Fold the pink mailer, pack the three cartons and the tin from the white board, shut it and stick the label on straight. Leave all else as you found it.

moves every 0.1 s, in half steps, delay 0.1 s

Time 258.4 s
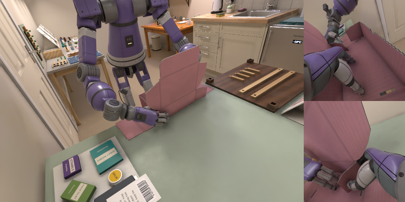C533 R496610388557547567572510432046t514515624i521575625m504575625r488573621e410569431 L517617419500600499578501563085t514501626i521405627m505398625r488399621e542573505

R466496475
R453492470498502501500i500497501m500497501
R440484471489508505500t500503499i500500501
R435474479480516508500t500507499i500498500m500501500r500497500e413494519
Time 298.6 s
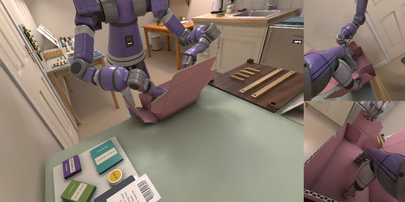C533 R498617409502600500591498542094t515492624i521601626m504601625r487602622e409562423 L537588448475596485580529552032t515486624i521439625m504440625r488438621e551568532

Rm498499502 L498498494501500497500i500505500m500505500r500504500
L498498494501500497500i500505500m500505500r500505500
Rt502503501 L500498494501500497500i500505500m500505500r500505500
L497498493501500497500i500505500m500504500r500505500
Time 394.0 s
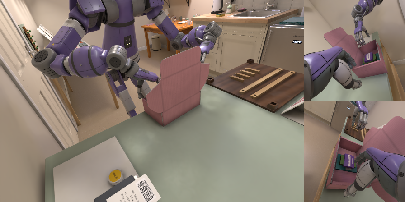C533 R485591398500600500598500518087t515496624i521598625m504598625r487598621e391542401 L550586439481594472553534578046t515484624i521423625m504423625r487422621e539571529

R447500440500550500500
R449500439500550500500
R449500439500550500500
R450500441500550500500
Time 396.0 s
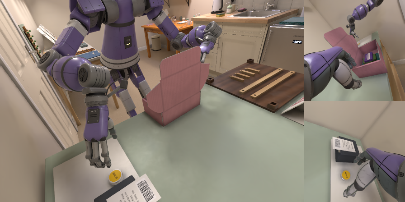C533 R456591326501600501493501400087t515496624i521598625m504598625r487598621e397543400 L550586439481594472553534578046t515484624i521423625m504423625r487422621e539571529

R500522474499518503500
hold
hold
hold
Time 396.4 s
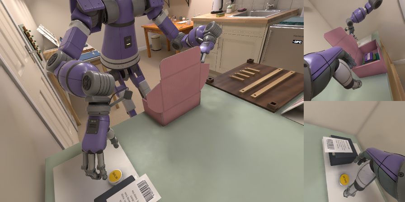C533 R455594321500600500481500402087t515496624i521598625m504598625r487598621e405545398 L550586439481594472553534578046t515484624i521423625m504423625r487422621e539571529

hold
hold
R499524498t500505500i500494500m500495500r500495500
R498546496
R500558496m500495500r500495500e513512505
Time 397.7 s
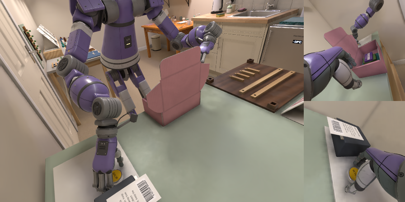C533 R455615320500600500482500402071t515504624i521590625m504590625r488592621e411551401 L550586439481594472553534578046t515484624i521423625m504423625r487422621e539571529

hold
Rt500504500i500497500m500497500r500497500
Rt500510500i500492500m500491501r500491500
Rt500513500i500488500m500488501r500488500
Rt500513500i500488500m500488500r500488500
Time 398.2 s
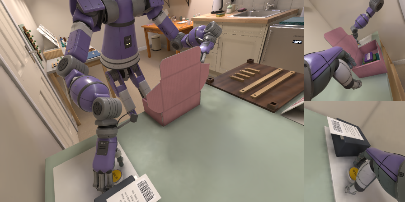C533 R455615320500600499482499402068t515506624i521589625m504589625r488588621e411551401 L550586439481594472553534578046t515484624i521423625m504423625r487422621e539571529

Rt500511500i500488500m500488500r500488500
Rt500510500i500488500m500488500r500489500
Rt500510500i500495500m500493500r500495500
Rt500499500i500499500m500500499r500496500
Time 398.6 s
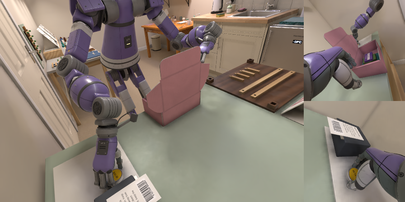C533 R455615320500600500482500402043t515517624i521574626m504575625r488573621e411551401 L550586440481594472553534578046t515484624i521423625m504423625r487422621e539571529

Rt501511498i500493498m500497499
Rt502523495i499487497m500494498
Rt503531491i499482495m500491497
hold
Rt502531491i499480495m501488497r500498500
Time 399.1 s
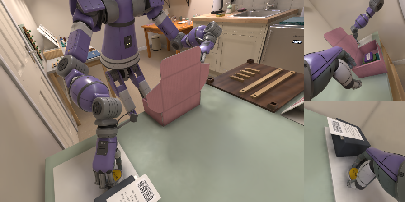C533 R455615320500600500482500402040t515519624i521573625m504575625r488569621e411551401 L550586439481594472553534578046t515484624i521423625m504423625r487422621e539571529

hold
hold
R498474501
R498440501
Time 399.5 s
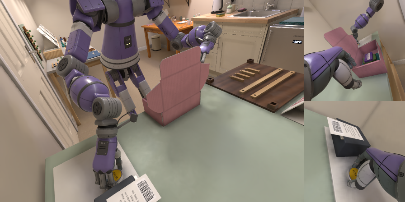C533 R455615320500600500482500402039t515519624i521573625m504575625r488567621e411551401 L550586439481594472553534578046t515484624i521423625m504423625r487422621e539571529

R499406498
R502400504
R501414519500490500500e459468491
R502436536500476500500
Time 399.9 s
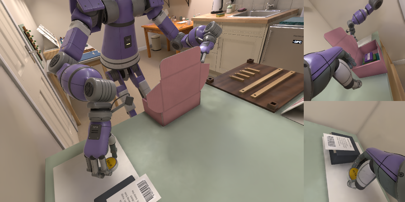C533 R455597320500600500482500402039t515519624i521573625m504575625r488567621e406547399 L550586439481594472553534578046t515484624i521423625m504423625r487422621e539571529

R502468558500462500500t502529492i500481495
R506490573502454499500
R508500581503450501500
R508500583503448501500
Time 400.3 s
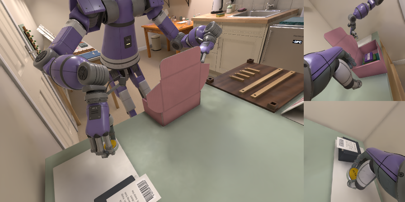C533 R456590333500600499510499400039t515519624i522573625m504575625r488567621e393542400 L550586439480594472553534578046t515484624i521423625m504423625r487422621e539571529

R507502584502446499500
R507502584502446499500
R507502584502448499500
R508500583502448499500
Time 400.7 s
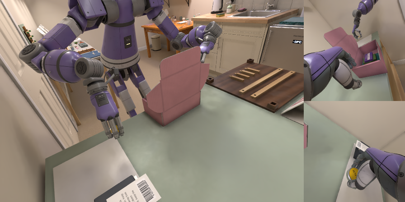C533 R458591350500600499546499411039t515519624i522573625m505575625r488567621e380536404 L550586439481594472553534578046t515484624i521423625m504423625r487422621e539571529

R511500580502448499500
R516502576502448499500
R524502574502448499500
R533500571502448499500
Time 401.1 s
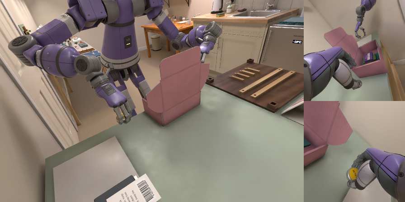C533 R460591367500600499575500434039t515519624i522573625m505575625r488567621e372528407 L550586439481594472553534578046t515484624i521423625m504423625r487422621e539571529

R542500565502450499500
R550500564502448499500t502525493i499484496m500490497
R551500561502450499500t503527493i499482496m500489497
R551500561500450500500t502520496i499486497m500491498
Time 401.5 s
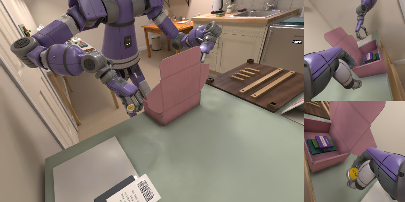C533 R469591380500600500594500466040t515519624i522573625m504575625r488567621e374529406 L550586439481594472553534578046t515484624i521423625m504423625r487422621e539571529

R554500562500448500500e539530484
R554500562500448500500
R555500560500450500500t502522495
R557500559502450499500t502521495i499487497m500492498
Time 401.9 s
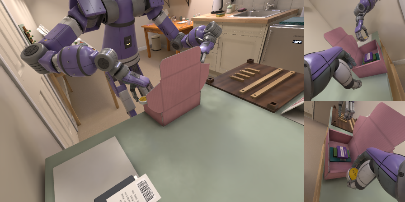C533 R480591393500600499600500503040t515518624i522572626m504574625r488567621e382536403 L550586439481594472553534578046t515484624i521423625m504423625r487422621e539571529

R570500553502450499500
R584502547500452500500t502524495i499485497m500491498
R597502540500454500500t502527493i499484496m500490497
R598506538500456500500t502530492i499482495m500489497
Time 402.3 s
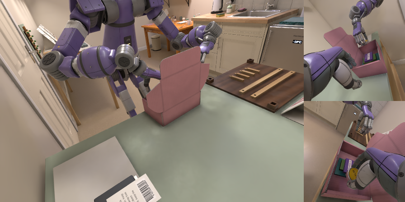C533 R496591404500600500593500537040t515518624i521572626m504574625r488567621e398545400 L550586439481594472553534578046t515484624i521423625m504423625r487422621e539571529

R574526528500466500500t503531491i499481495
R546550518500480500500
R520560507500492500500
R505556502t502531491
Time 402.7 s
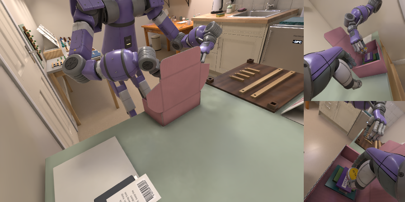C533 R510598409499600500583500556039t515519624i521572626m504574625r488567621e418551400 L550586439481594472553534578046t515484624i521423625m504423625r487422621e539571529

R500548500t502527493i499483496m501490497
R499536498t501520496i499487497m501492498
R499520498
Rt501519496
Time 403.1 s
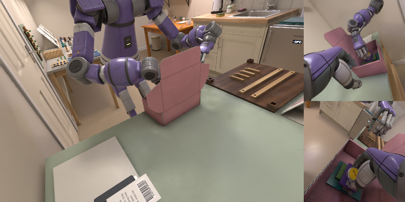C533 R510607409500600500583500556040t515518624i521572626m504574625r488567621e419555402 L550586439481594472553534578046t515484624i521423625m504423625r487422621e539571529

R498504501t501521495
Rt501525494i499485497m500491498
Rt501521495i500488497m500493498
Rt500507499i500496499m500498499
Rt500499500i500501500m500501500r500501500
Rt500499500i500502500r500502500
Rt500498500i500502500m500502500r500503500
Rt500498500i500503500m500503500r500503500
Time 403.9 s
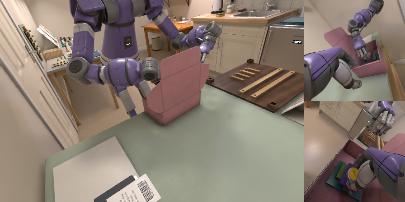C533 R510607409500600500583500556043t515516624i521573625m504575625r488568621e419555403 L550586439481594472553534578046t515484624i521423625m504423625r487422621e539571529

Rt500495500i500508500m500506500r500507500
Rt500491500i500513500m500512500r500515500
Rt500491500i500514500m501512500r500512500
Rt500497500i500511500m501510500r500509500
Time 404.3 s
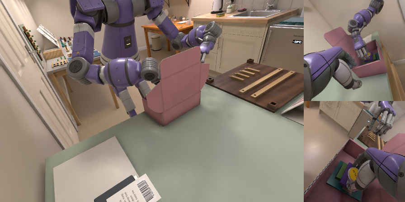C533 R510607409500600500583500556053t515511624i521579625m504580625r487576622e419555403 L550586439481594472553534578046t515484624i521423625m504423625r487422621e539571529

hold
Rt500502500i500498500
Rt500502500i500499500
Rt500507500i500497500m499498500
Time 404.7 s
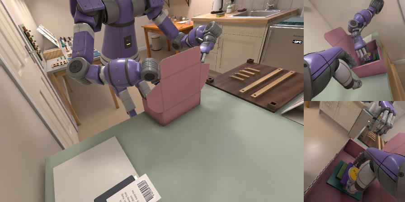C533 R510607409500600500583500556066t515508624i521589625m505590625r487585622e419555403 L550586439481594472553534578046t515484624i521423625m504423625r487422621e539571529

Rt501513499i500494500m499495500
Rt501518498i500490500m500494500
Rm500494500r500497500
Rt501509499i500496500m500496500
R500500500t500506500i500497500
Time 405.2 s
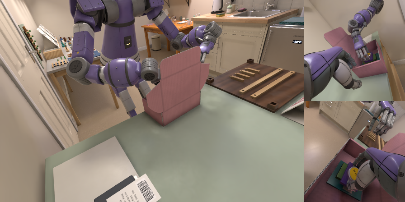C533 R510607409500600500583500556057t515515624i521585625m504588625r487585622e419555403 L550586439481594472553534578046t515484624i521423625m504423625r487422621e539571529

R500494500t500503500i500499500m500497500
R500484500t500502500m500498500
R499458503t500501500i499500500
R493436505t501500500i500501500
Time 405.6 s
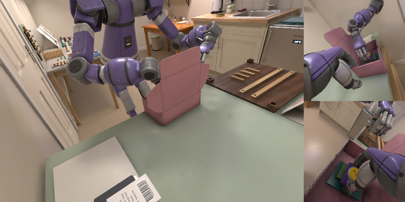C533 R510606409500600500583500556057t515514624i521585625m504588625r487582622e419555402 L550586439481594472553534578046t515484624i521423625m504423625r487422621e539571529

R476430499502504495500t500494500i500499500m500498500r500503500
R457436490504508490500i500499500
R429460475508512484500e402470499
R409476462512518478500e375464511
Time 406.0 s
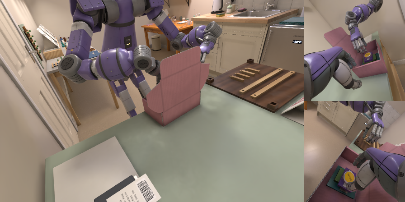C533 R505593409503600501584497554058t515511624i521584625m504585625r487584622e412550400 L550586439480594472553534578046t515484624i521423625m504423625r487422621e539571529

R402490456514520477500e369458524
R397492454513520475500
R397490456513520475500
R404494457512520478500
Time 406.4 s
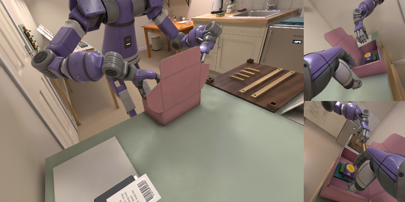C533 R486588401521597508588478541060t515510624i521584625m504585625r487585622e386541404 L550586439481594472553534578046t515484624i521423625m504423625r487422621e539571529

R438496471507514486500
R478500488
hold
hold
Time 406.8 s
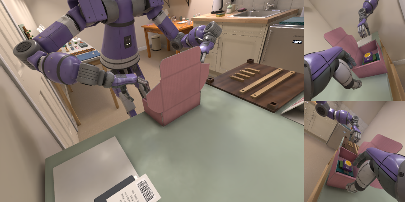C533 R474587395532594511589466531060t515510624i521584625m504585625r487585622e373533409 L550586439481594472553534578046t515484624i521423625m504423625r487422621e539571529

R496498484518512492500t500503500i500497500m500497500r500497500 L506498500499488518500t500497500i500502500m500502500r500502500
R490496472535526485500t500509500i500492500m500492500r500492500 L512494497498476538500t500495500i500504500m500505500r500505500
R487496464544532482500t500503500i500496500m500495500r500494500 L516494498496470547500i500504500
R490494465543532482500t500509500i500496500r500494500 L514496498496470547500t501496500i500501500m499500500
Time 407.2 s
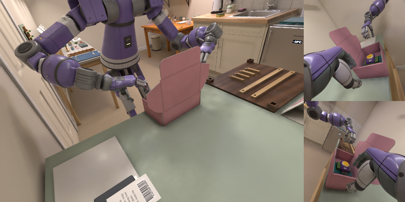C533 R473586393538590519589459519054t515512624i521581625m504582625r487582622e372534410 L551585439471591470542540581042t515482624i521424625m504425625r487424621e538572529

R490494465543532482500t500501500i500498500m500498500r500498500 L514498498498470546500t501490498i500505499m500502499
R491496467543530484500t500504500i500495500m500495500r500495500e498540527 L514496497497470545500t500499500i500501500m500501500
R491498467543530484500t500503500i500495500e501552534 L514496498497470545500t500495499i500503500m500503500
R491496467543532482500t500501500i500499500m500499500e504558542 L513496499497470545500t500505501i500499501m500500501
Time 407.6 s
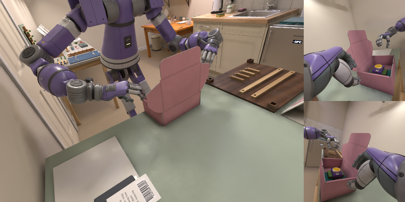C533 R472584386555576535583447484044t515518624i521576625m504577625r487576622e371540414 L553584438451577459508551586031t515474624i521429625m504428625r487426621e532575530

R490496470543532482500t501513498i500493499m500497499e506556545 L513496499495470545500
R490496470543532482500t500501500i500499500m500498500e510556546 L513498499495470545500
R491498469543532482500t500505499i500496499e513554547 L510498498497470545500
R491496469543532482500t499495501i500502501e515550546 L510496498497472545500
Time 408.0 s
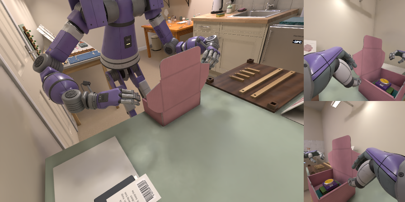C533 R470583380572556542569448449031t516526624i521570625m504573625r488573622e372552423 L555582437439556444472550582036t515478624i521428626m504428625r487426621e525579531

R490496472543530482500i500502500e515546546 L510498498497472545500
R493496473543532482500e517546547 L510498498496470547500
R500496474543530482500e520542544 L510496492497470545500e464510513
R508494473543532482500e517532536 L510494483497470545500e479504524
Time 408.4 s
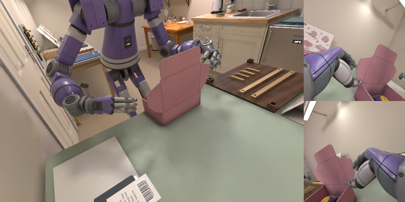C533 R469581373587533537548461422036t515522624i521572625m504573625r487573622e375562433 L558581436437534430441537572036t515479624i521428626m504428625r487426621e516582531

R519492473543532484500e512520523 L513492473497470545500e486502519
R526490474543532484500e512516519 L512490467495470545500e482504503
R531490474543532482500e514516514 L513490462495470545500e487502501
R529492477539530484500e510510504 L511492463496472543500e494502500
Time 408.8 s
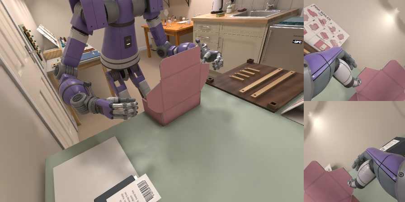C533 R473578367597512523525485404036t515521625i521573625m504573625r487573622e378567439 L561578431446512417418515555036t515479624i521428626m504428625r487426621e512583534

R518494486524518490500 L506494478498482527500
hold
hold
hold
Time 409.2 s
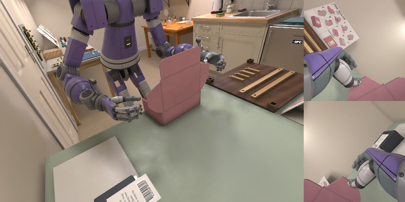C533 R477577363599501511511502401036t515521625i521573625m504573625r487573622e380568439 L562576426456501410410498544036t515479624i521428626m504428625r487426621e511583534

R521500515 L488500488
R542500528 L475500476e499500498
R553500534 L468500470e506498504
R547500530 L470502474
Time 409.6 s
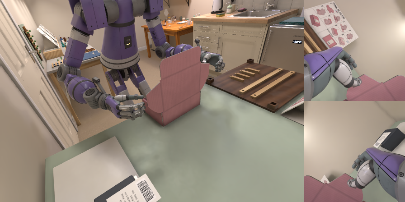C533 R481577366599501511511502401036t515521625i521573625m504573625r487573622e381569439 L560576423456501410410498544036t515479624i521428626m504428625r487426621e511583533

R530500520 L467500473
L468500474e495502493
L481498484e502500499
Le503498501
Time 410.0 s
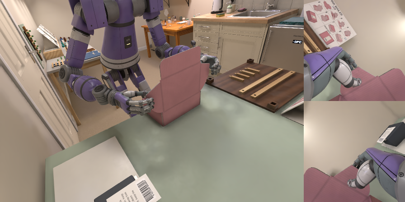C533 R487577370599501511511502401036t515521625i521573625m504573625r488573622e383570439 L553576417456501410410498544036t515479624i521428626m504428625r487426621e510583532

L500500500
hold
Rt500504500i500498500m500497500r500497500 Lt500497500i500503500m500503500r500502500
Rt500506500i500496500m500495500r500495500 Lt500495500i500506500m500505500r500505500
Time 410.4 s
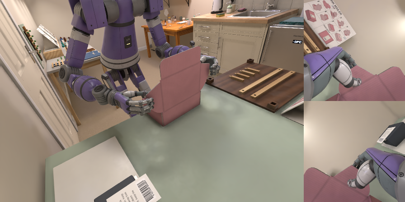C533 R487577370599501511511502401036t515521625i521573625m504573625r488573622e383570439 L552576417456501410410498544036t515479624i521428626m504428625r487426621e510583532

Rm500495500r500495500 Lt500495500m500505500
Rt500505500i500496500m500495500r500495500 Lt500495500i500506500m500505500r500505500
Rt500505500i500496500m500495500r500495500 Lt500496500i500506500m500505500r500504500
Rt500505500i500496500m500495500r500495500 Lt499496500i500506500m500506500r500505500
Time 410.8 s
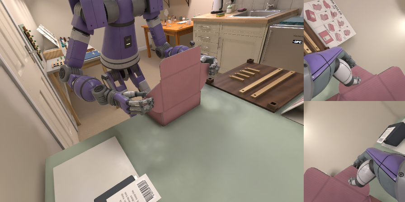C533 R487577370599501511511502401026t515527625i521568625m504567625r488568622e383570439 L552576417456501410410498544025t516473624i521434626m504433626r488432621e510583532

Rt500504500i500496500m500495500r500495500 Lt499496500i500506500m500506500r500504500
Rt500505500i500496500m500495500r500495500 Lt500496500i500506500m500506500r500505500
Rt500505500i500496500m500495500r500495500 Lt500495500i500506500m500506500r500505500
Rt500505500i500496500m500495500r500495500 Lt500495500i500507500m500506500r500505500
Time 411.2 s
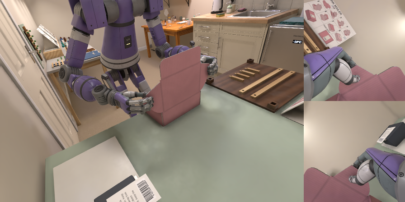C533 R487577370599501511511502401014t515533625i521563625m504561625r487561622e383570439 L552576417456501410410498544013t515468624i521441626m504440626r488437621e510583532

Rt500505500i500496500m500495500r500494500 Lt500495500i500507500m500506500r500505500
Rt500505500i500496500m500495500r500494500 Lt500495500m500506499r500505500
Rt500501500i500496500m500495500r500499499 Lt500498500m500501500r500505500
Rt500500499i500496500m500499499 Lt501487495i500509496m500502498r500509500
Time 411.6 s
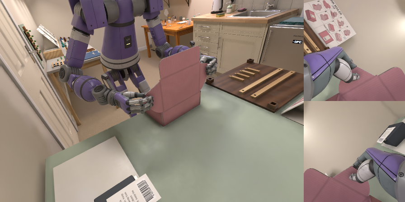C533 R487577370599501511511502401004t515537625i521558625m504555626r487556623e383570439 L552576417456501410410498544002t515465625i521447626m504448626r487444621e510583533

Ri500496500m500500499 Lt503475489i499513494m500505496r500508500
Ri500495500 L500500500500498500500t504467484i498517492m500508496
Li498514493m500506497r501504498
Rt501512496i500495497m500496498r500499500 Lm501505498r501505497
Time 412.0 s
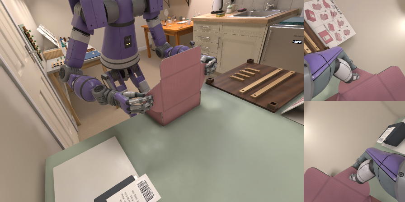C533 R487577370599501511511502401003t515537624i521554626m504555625r487556621e383570439 L552576417456501410410498544000t515464624i521452625m504451623r487451622e510583533

Rt503524491i499489495m500493497r500498499 L502500499t504469485i497515493r501506497
Rt504532485i499486492m500491496r501497499 Lm501506497
Rt504529486i499485493r501497499
Ri499484492m501491495
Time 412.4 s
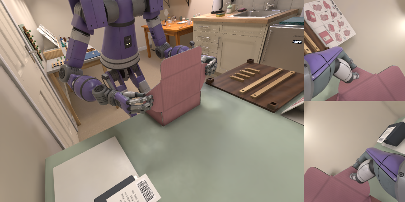C533 R488577370599501511511502401000t515540624i521553625m503553625r487556621e383570439 L552576416457501410410499543000t515463624i520450625m504450624r487450622e510583532

Rt503527487
Rr500497499
Le508498508
Le538490523
Le567478537
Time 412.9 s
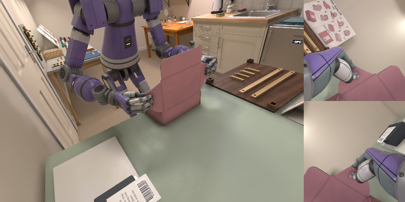C533 R488577371599501511511502401000t516540624i523553625m504553625r488555621e383570439 L552576416457501410410499543000t515463624i519450625m504450624r486450622e511583533

L500502500e577470540
L500502500501500502500t504471486r502507497e571468529
Le551474520
hold
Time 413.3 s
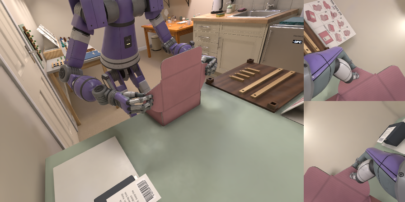C533 R488577370599501511511502401000t516540624i523553625m504553625r488555621e383570439 L552576416457501410410499543000t515462624i519450625m504450624r487450622e525578540

Le523488508
hold
hold
Le508494503
